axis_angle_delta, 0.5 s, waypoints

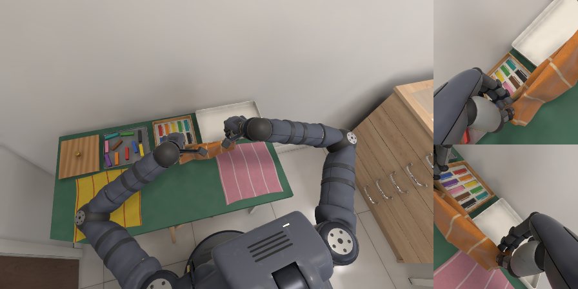R 504 -91 174, -1 0 -100, 97 24 -1, 3, tips 15 38 124, 21 55 126, 4 57 125, -13 50 121, -28 52 109. L 510 106 144, -1 0 -100, -97 23 1, 1, tips 16 -42 122, 21 -58 124, 4 -58 124, -12 -55 122, -28 -56 109. Base. Camera 110 106 924, 45 -16 -88, -28 -96 3

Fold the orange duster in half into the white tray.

right position: 4.2 -7.4 -0.1; rotation: -0.24 -0.23 -0.94 1.0; gripper: 0.1; thumb: 0.0 0.1 0.0; index: 0.0 -0.2 -0.1; ring: 0.0 0.1 0.0; little: 0.0 0.0 0.0
left position: 4.3 -7.5 -0.2; rotation: 0.26 -0.35 -0.90 1.1; gripper: 0.0; thumb: 0.0 -0.7 -0.2; index: 0.0 0.6 -0.2; middle: 0.0 0.2 -0.1; ring: 0.0 0.0 0.0; little: 0.0 0.0 0.0
base: 0.0 0.0 0.0
